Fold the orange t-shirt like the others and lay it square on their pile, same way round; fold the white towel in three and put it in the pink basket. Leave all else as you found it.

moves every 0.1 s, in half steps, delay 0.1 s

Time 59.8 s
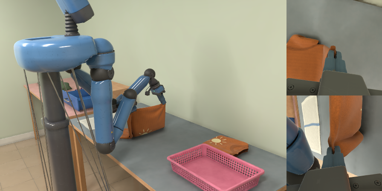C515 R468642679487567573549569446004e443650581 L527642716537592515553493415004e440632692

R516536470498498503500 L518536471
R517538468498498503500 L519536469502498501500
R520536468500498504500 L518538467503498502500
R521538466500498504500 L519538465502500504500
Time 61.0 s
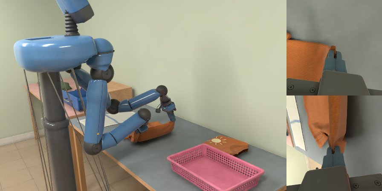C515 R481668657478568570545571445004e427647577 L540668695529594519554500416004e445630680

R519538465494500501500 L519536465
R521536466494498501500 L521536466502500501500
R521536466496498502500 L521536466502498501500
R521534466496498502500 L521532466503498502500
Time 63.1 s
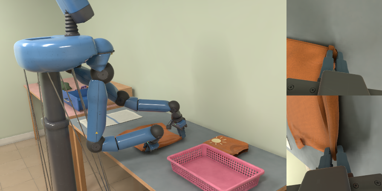C515 R493685637473571565543570443028e430649585 L552686676525594523555506417024e460614670

R504494493500500500507 L502498492500500500519
R504494493 L504498493
R505492491 L507496493
R505492491 L505496491
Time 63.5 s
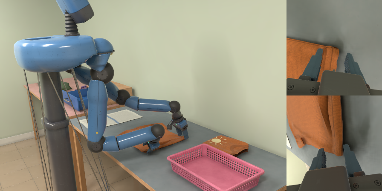C515 R494684636473571565543570442040e431649585 L553685674525594523555506417050e461612669

R504492493 L502498492
R502496497 L502498497
hold
R500500500
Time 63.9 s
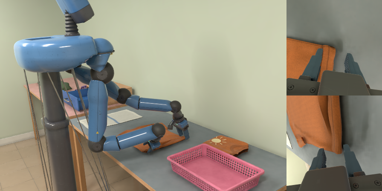C515 R495682634473571565543570442040e432649586 L554685673525594523555506417050e462610669

hold
R500498500500500500497 L500498500500500500497
R498498503497500498497 L499496502498500499497
R496496507491500495500 L496494507
R494494510486500492500 L493494512
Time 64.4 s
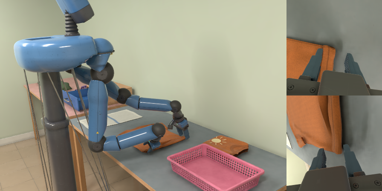C515 R494682635473572564544568441039e431649585 L554684673525594523555505417047e461612669

R492494514482502487495 L491492515498500499491
R490496517476502485500 L491492518
R488494519474502484496 L490492520496500500495
R491494518474502482500 L488492519496500500500
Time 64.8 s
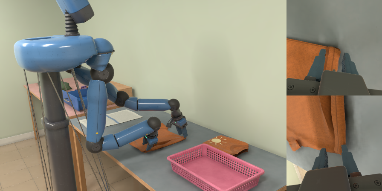C515 R493681638482584552549553431029e429648581 L552683676526594521555504417033e457617672

R491496518473502483496 L487496520496502500494
R491498518473502483500 L490498520
R491500518473502483496 L493500519497500498495
R491500518476502485500 L494500517
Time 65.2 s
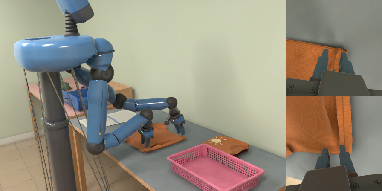C515 R491680642494594533554531421021e433648577 L550682681526595518554501416022e454621675

R492504516478502486497 L492504516497500501496
R492514516479500489500 L493510515
R492524516480500490500 L493518515500500500497
R494528513484502492500 L494522513
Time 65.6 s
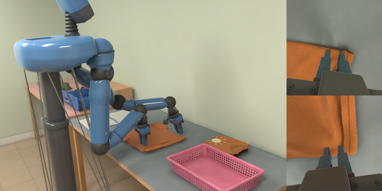C515 R489682645503598519555514418017e437649577 L548683684526595517554500416018e453622676

R494528510485502493497 L497522512
R495524509489500495500 L498518508
R497518505492500498500 L497512505
R498508503 L499506502
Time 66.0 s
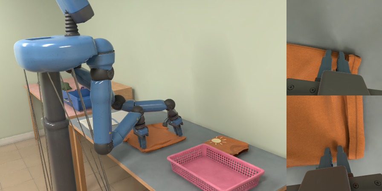C515 R488688648509599506555501416014e441649579 L547688687527595517554500416015e452623677

hold
L500498500500500500497
hold
hold
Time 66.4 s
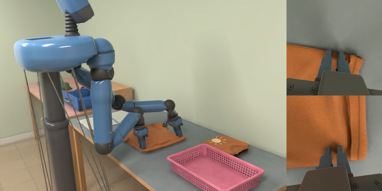C515 R488689648509599506554500416014e441650579 L547688687526595517554500416015e452623678

L500500500500500500496
hold
L500498500500500500503
hold
hold
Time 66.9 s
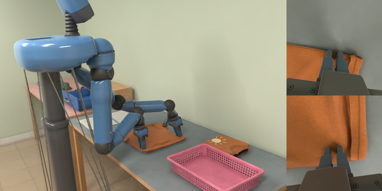C515 R488689648509599506554500416014e441650579 L547688687526595517554500416011e452623678

hold
hold
R500502500 L500502500
R500504500 L500504500
R500504500 L502504501
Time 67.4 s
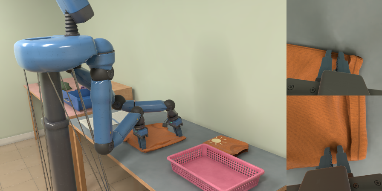C515 R488689649509599506554500416014e441649579 L547688687526595517554500416014e452623678

R500504500
L502502501
R501504498500500500510 L503504499500500500510
R503504495 L505504496
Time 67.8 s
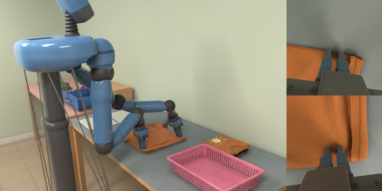C515 R488690648509599506554500416014e441649579 L548689687526595517554500416014e453622678

R506502490500500500520 L505506491500500500520
R507502488 L507506488
R509502489500500500524 L507506488500500500522
R509502489 L506504490
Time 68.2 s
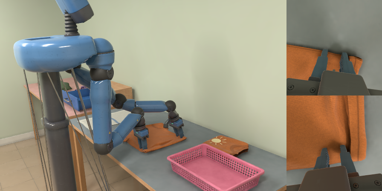C515 R489690647509599506554500416034e440649579 L549689685527595517554500416033e455621677

R507502488500500500511 L505506491499500502510
R507502488 L506506490
R507504488500500500510 L506504490500500500511
R507504488 L506504487
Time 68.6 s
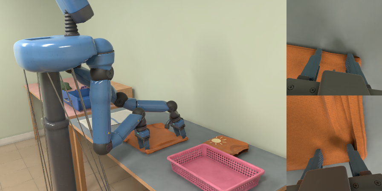C515 R490690645509599506554500416054e439649578 L550689683526595517554500416053e457618676

R507502488499500502510 L506506490500500500510
R507504488 L507506488
R509504489500500500511 L506504490500500500510
R507504488 L507504488
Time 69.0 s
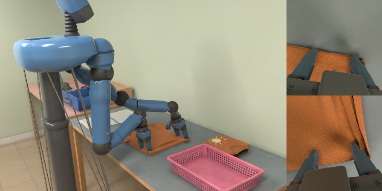C515 R492690642509599506555500416080e438649578 L552689681527595517554500416080e459615674

R507504488500500500510 L506506490499500502511
R508504486 L507506488
R507504488 L506506490500500500500
R504504493
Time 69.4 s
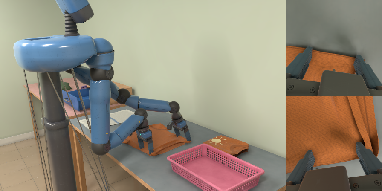C515 R494690640509599506555500416093e437649577 L554689678526595517554500416093e462611673

R502504497
hold
hold
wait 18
R501500498 L498502499
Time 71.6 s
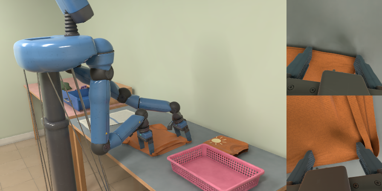C515 R494690639509599506555500416093e437649577 L554689678527595517554500416093e462611673

R501498498 L498500499
R501498498499500502500 L499500497
R501496498501500503500 L499498497
R501496498501500503500
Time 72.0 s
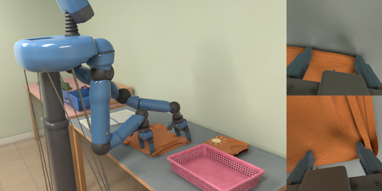C515 R494689639508600506555500416094e437649578 L554689677526595517554500416094e462612673

R501496498501500503500 L501496498
R501498498501500503500 L502496497501500498500
R502498497501500503500 L503496495
R503498495501500503500 L502498492502500497500
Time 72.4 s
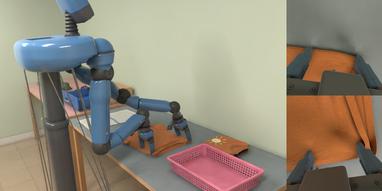C515 R494689638506600506555502416094e437649578 L554689677527595517554500416094e461612673

R505498491500500504500 L506498490503500495500
R507498488 L509500485503500495500
R509500485498500503500 L513498482504500493500
R510500483498500503500 L510500483504500493500
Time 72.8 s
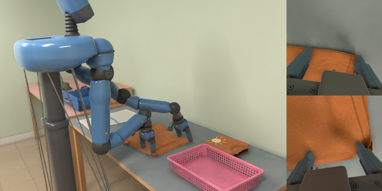C515 R496689636503600506555503416094e438649579 L556688674530593519554500416094e461612671

R510500483500500504500 L506498487504500493496
R507500488500500504500 L503490495502504497500
R504500493 L497482501502508501493
R502498497499500502500 L497470505502508504500
